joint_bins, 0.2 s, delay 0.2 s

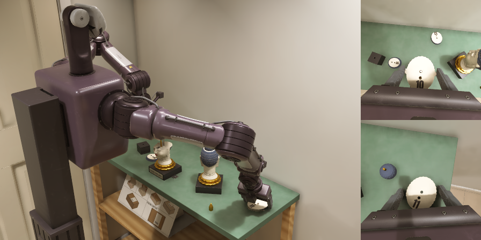R joints 80 63 -122 92 -20 -9 -84, 541 -331 16, 47 16 -87, 31 -95 -1, 88. L joints 109 31 -117 129 -70 -27 5, 442 107 196, 50 1 -87, 1 -100 0, 77. Torso joints 785. Base. Camera -513 -1117 948, 60 69 -41, 75 -66 -3

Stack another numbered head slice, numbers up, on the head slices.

128 128 128 128 128 128 128 203 128 128 128 128 128 128 128 162 128 128 128 128
